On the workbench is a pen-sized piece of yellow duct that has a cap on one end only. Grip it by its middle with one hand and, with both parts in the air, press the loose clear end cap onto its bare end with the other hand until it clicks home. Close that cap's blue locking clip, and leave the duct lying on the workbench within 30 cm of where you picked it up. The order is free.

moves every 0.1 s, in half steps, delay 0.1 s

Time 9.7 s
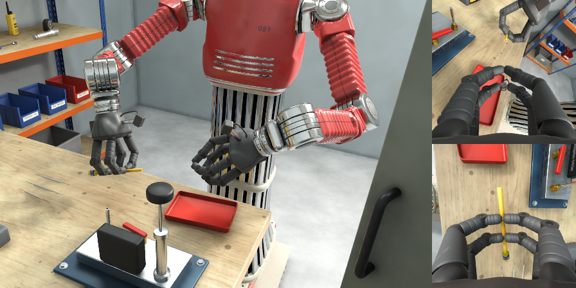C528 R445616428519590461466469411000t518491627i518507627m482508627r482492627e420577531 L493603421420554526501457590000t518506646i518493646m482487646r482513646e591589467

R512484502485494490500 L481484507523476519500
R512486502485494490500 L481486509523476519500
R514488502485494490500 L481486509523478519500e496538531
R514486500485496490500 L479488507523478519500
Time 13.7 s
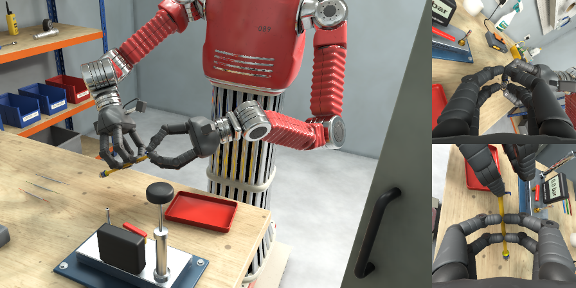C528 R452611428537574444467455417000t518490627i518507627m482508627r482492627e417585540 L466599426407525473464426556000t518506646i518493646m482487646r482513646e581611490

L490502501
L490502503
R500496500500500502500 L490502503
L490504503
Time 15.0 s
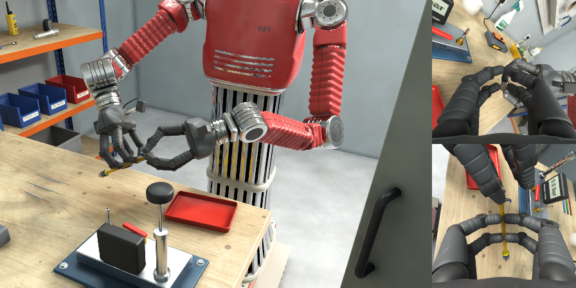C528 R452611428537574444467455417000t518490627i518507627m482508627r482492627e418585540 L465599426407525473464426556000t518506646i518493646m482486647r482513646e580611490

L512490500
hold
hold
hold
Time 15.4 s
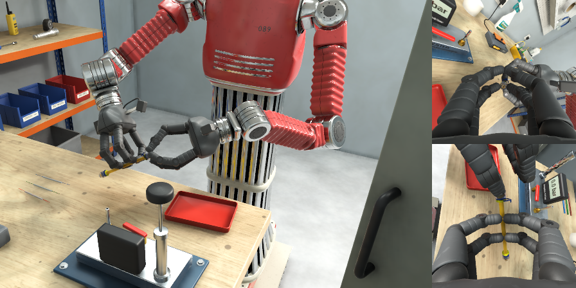C528 R452611428537575444467455417000t518490628i518507627m482508628r482492628e417585540 L466599426407525473464426556000t518506646i518493646m482486647r482512646e581611490

hold
L502496502504498499500i500503499
L502498502508496499500t500503500i500498499m500501499r500501499
L500498502516492498500t500513501i500488501m500493500r500508501
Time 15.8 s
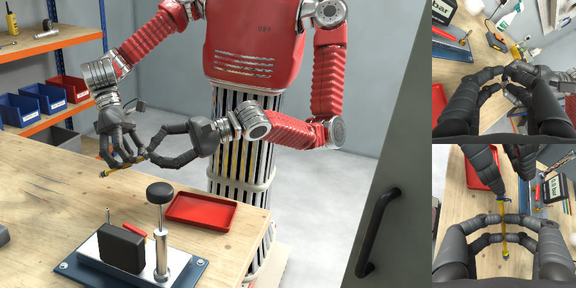C528 R452611428537575444467455417000t518491628i518507627m482508628r482492628e417585540 L466599425408526473462424553000t518507646i518493646m482487646r482512646e581611490

L500498500524488499500t500518501i500482501m500487501r500514501
L502500500528484498500t500516500i500483501m500487500
L502502500532482498500t500509500m500491500
L502500500534482498500m500496500
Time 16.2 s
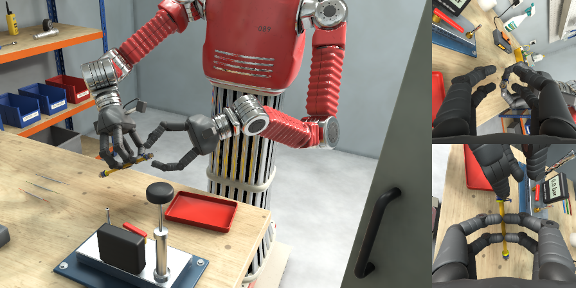C528 R452611428537575444467455417000t518491628i518507628m482508628r482492628e418585540 L467599425411534469457416533033t518525646i518476647m482475646r482525647e576612492

L500500502532482498500m500499500
L500500502532482498500
L498502502532482498500
L498502502532484498500
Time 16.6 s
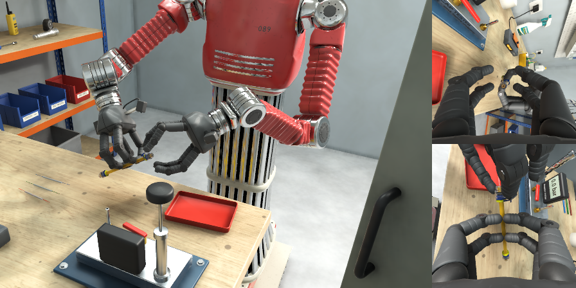C528 R452611428537575444467455417000t518491628i518507628m482508628r482492628e417585540 L467601425416543467453412506036t518526647i518474647m482474647r482526647e570612494

L500502500532484500500e465496511
L498500502532482500500
L499502504532482498500
L498502502532482498500
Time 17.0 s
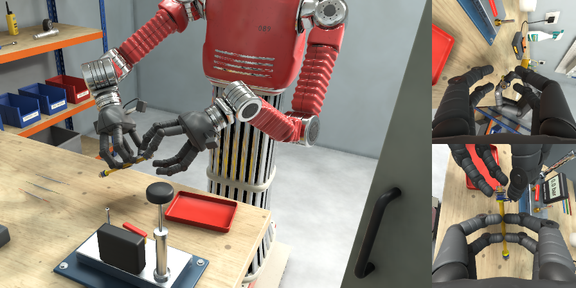C528 R452611428537575444467455417000t518491628i518507628m482508628r482492628e418584540 L466602425420551468454414478036t518526647i518474647m482474646r482526647e563611496

L498502502532482498500
L496502503534482498500
L497502504534484498500e480486488
L497502504532484498500e493486479
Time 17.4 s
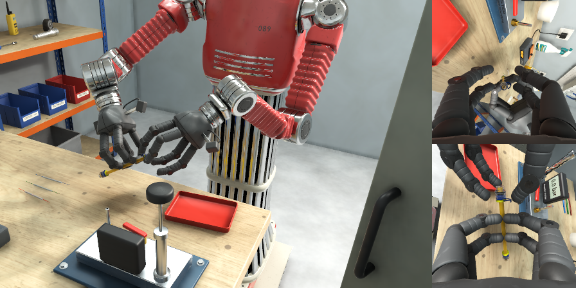C528 R452611428537575444467455417000t518491628i518507628m482508628r482492628e418584540 L466603426425560472457424452036t518526647i518474647m482474646r482526647e557609495

L498504502530484498500e501486476
Ri500484487r500517487 L496500503528486498500e505484475
L497500504522488499500e509486477
hold
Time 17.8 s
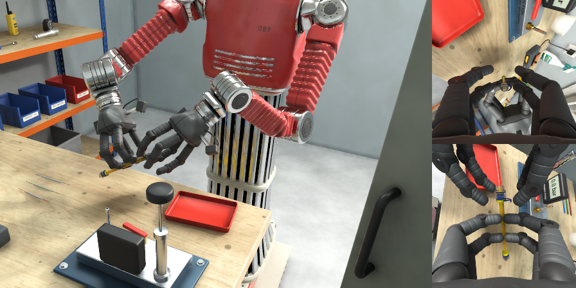C528 R452611428537575444467455417000t518491628i518507628m482508628r482492628e418584540 L465604426428566476463435433036t518526647i518474647m482474646r482526647e558606490

L500500502504498499500
hold
L500496502
Lt500498500i500502500m500502500r500498500
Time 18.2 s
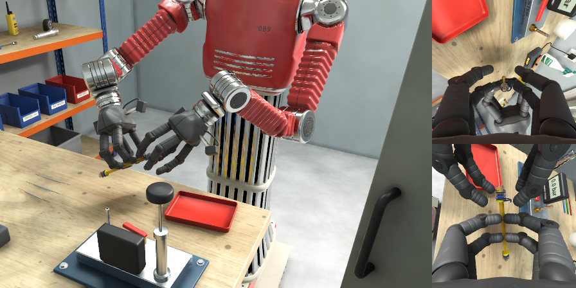C528 R452611428537575444467455417000t518491628i518507628m482508628r482492628e418585540 L465605426429566477463437432036t518526647i518474647m482474646r482526647e558606490

L502496502502498500500t500495500i500505500m500505500r500494500
L500496502506496499500t500495500
L500496502508496499500t500495500i500505500m500505500r500494500
L500498502508496499500t500495500i500505500m500505500r500500499
Lt500495500i500505500m500505500
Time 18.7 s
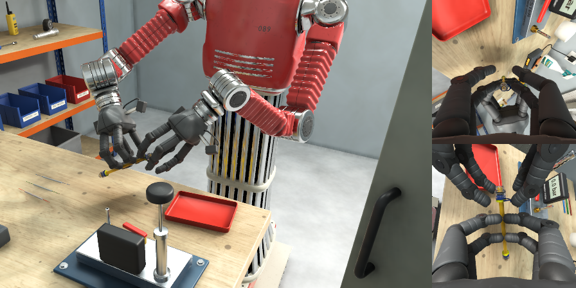C528 R452611428537575444467455417000t518491628i518507628m482508628r482492628e418585540 L465605426430568478465440428025t518520647i518479647m482479646r482521647e557605489

Lt500495500i500505500m500505500
Lt500495500i500505500m500505500
L502496502498502500500t500495500i500505500m500505500
L502496502488506502500t500495500i500505500m500505500r500501500
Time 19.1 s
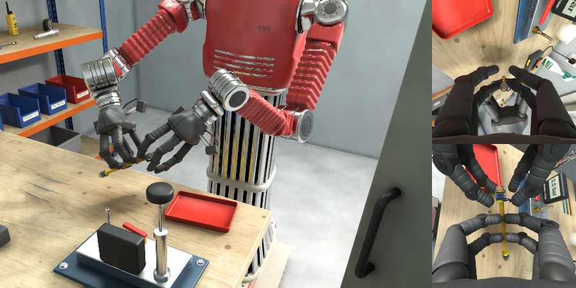C528 R452611428537575444467455417000t518491628i518507628m482508628r482492628e418585540 L465605426430568479465441427013t518514647i518485647m482484647r482523646e557605489

L500496500476512503500t500495500i500505500m500505500
L500496500472516502500t500495500i500505500m500505500
L500494500472516502500t500495500i500505500m500501500
L500494500472514502500t500496500i500505500
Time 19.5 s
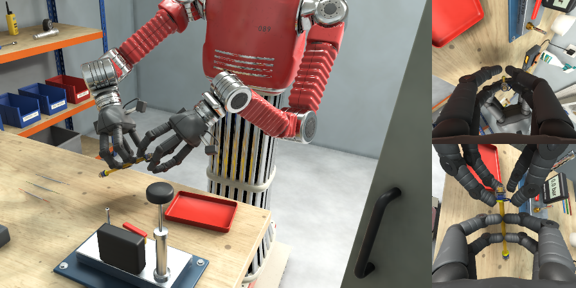C528 R452611428537575444467455417000t518491628i518507628m482508628r482492628e418585540 L465604426427563474460430441001t518508647i518490647m482488647r482524646e562607489

L498494502476512501500t500499500i500501500m500503499
L500496502486508500500t500494496i500509495m500513495r500490497
L500496502494502501500t500486492i500521488m500524488r500478492
Lt500478486i500532479m500534479r500466484
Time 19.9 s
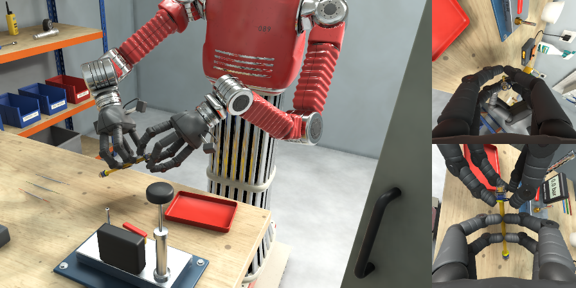C528 R452611428537575444467455417000t518491628i518507628m482508628r482492628e418584540 L465604426425559471456422455000t518505646i518493646m482489647r482522646e564608489

Lt500484491i500524486m500526486r500477491
Rt500505497i500482484 Lt500492495i500514493m500511495r500493498
L503498496t500510501i500491501m500504496r500491498
Lt500513501i500493500m500511493r500487494
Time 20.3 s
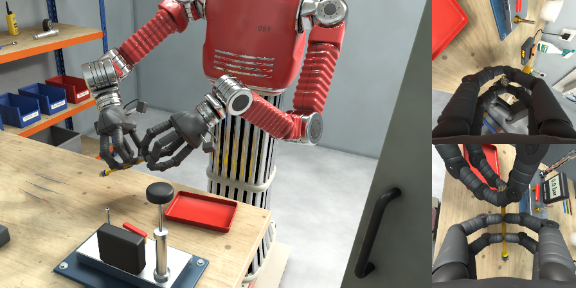C528 R452611427536575444466455417000t518492628i518508629m482508628r482492627e418584539 L464604426424559471457422455000t518505645i518494645m482501642r482510642e564608490

Ri500482483 Lt500514501i500493500m500512492r500487494
Lt500514501i500491501r500487494
Li500491501
Lt500505500i500490501m500512492
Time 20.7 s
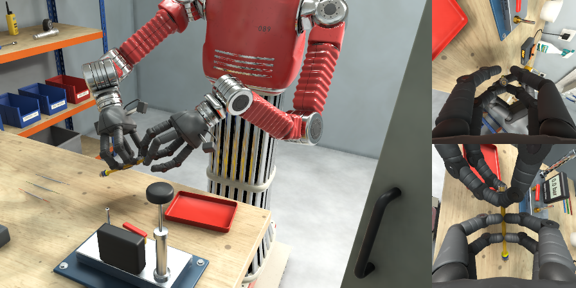C528 R452611427536575444466455417000t518491628i518508629m482508628r482492627e418584539 L464603426424559471457422455021t518522646i518485646m482499642r482510642e564608490

Li500492500
Rm500485491r500517488 Li500495500
hold
hold
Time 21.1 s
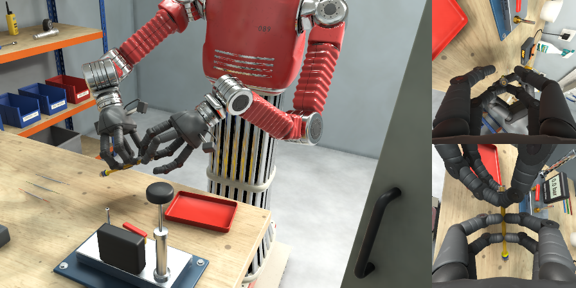C528 R452611427536575444466455417000t518491628i518507629m482508628r482492627e418584539 L464604426424559471457422455032t518524646i518476646m482499641r482510642e564608490

Ri500482482 L504498497490504499500
L504496497480510501500
L504496497476512501500
L504498497478510501500
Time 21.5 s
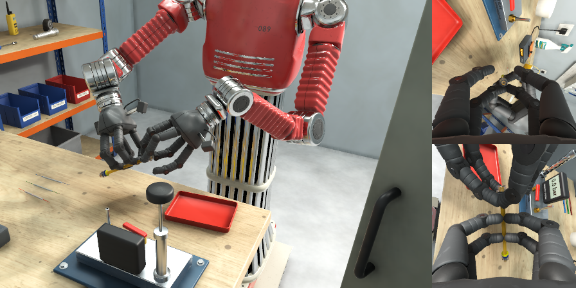C528 R452611427536575444466455417000t518492628i518507628m482508628r482492627e418584539 L464603426422555469455417467033t518524646i518476646m482499641r482510642e567608489

L504498497482510500500
L504498497482508500500
L503498496482508500500
Rm500485492 L503496496484508500500
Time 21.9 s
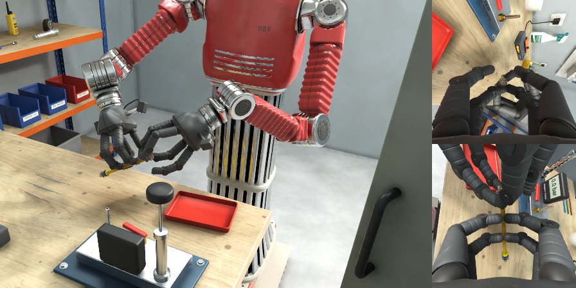C528 R452611427536575444466455417000t518491628i518507628m482508628r482492628e418584539 L464603426420550468453414482033t518524646i518476646m482499641r482510642e570609489

L503496496484508500500
L503496496482508500500
R499496504 L503498496482508502500e512504502
L503498496484508502500
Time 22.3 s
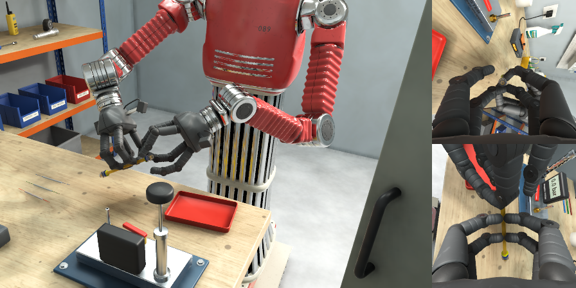C528 R452611427536575444466455417000t518491628i518507628m482508628r482492628e418584539 L463602426417546467453412495033t518524646i518476646m482499641r482510642e573609489

L503496496484506500500
Ri500482482 L503496496486504500500
hold
hold
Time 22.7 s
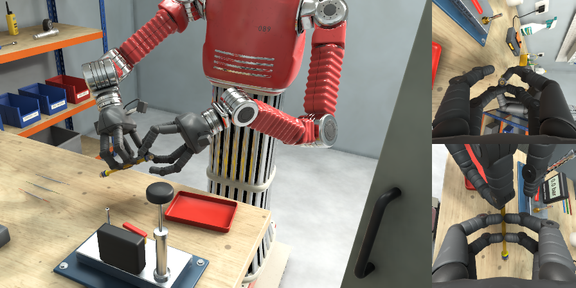C528 R452611427536575444466455417000t518492628i518507628m482508628r482492628e418584539 L463602426416542467454412505033t518524646i518476646m482499641r482510642e575609489

L503498496500500500500t500499500i500501500m500491503r500512504
Lt500502500i500497500m500473506r500518504
Rm500486492 Lt500504500i500496500m500471506r500518504
Lm500468505
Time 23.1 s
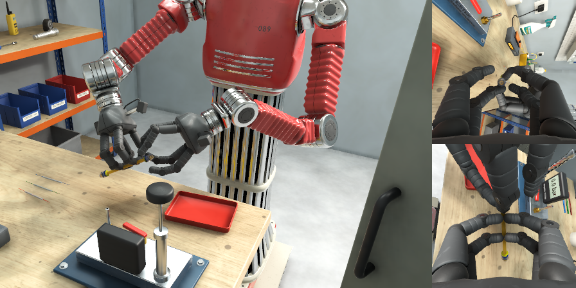C528 R452611427536575445466455417000t518491628i518507628m482508628r482492628e418584539 L464602426416542467454412505036t518526646i518474646m482483645r482524646e575609488

hold
Lm500496500
Lm500503500r500500499
L503496504m500505500
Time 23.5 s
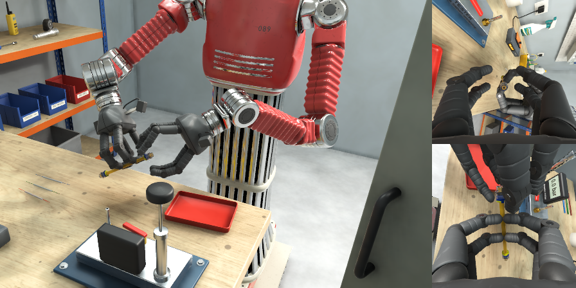C528 R452611428537575444467455417000t518491627i518507627m482508628r482492628e418584539 L464602425416543467454412505040t518528646i518472646m482468646r482528647e575609488

Lm500504500
hold
L506496501
L516490500
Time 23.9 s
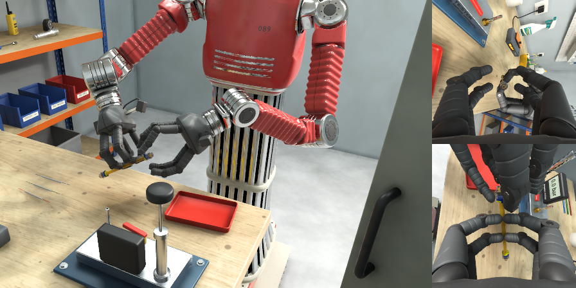C528 R452611428537575444467455417000t518491627i518507627m482508628r482492628e418585539 L464602426416543467453412505040t518528646i518472646m482472646r482528646e575609488

L530482500
L542474500
L548472500
L534480500
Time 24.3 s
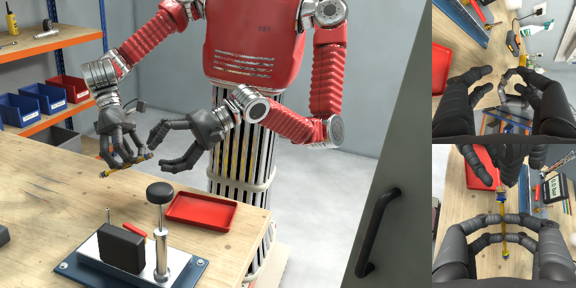C528 R452611428537575444467455417000t518491627i518507627m482508628r482492628e418584539 L472598425416542467454412505040t518528646i518472646m482472646r482528646e582609487

L512490500
hold
hold
R490502503504502503500 L508494503
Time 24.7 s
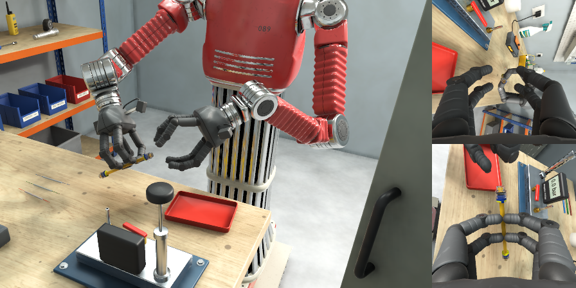C528 R452611428537575444467455417000t518491627i518507627m482508628r482492628e418584539 L474597425416543467453412505040t518528646i518472646m482472646r482528646e583609487

R480506503509504507500 L519490504
R476506503513506510500 L525488509
R478508503518506514500 L530488512
R478508501522508517500 L532490516
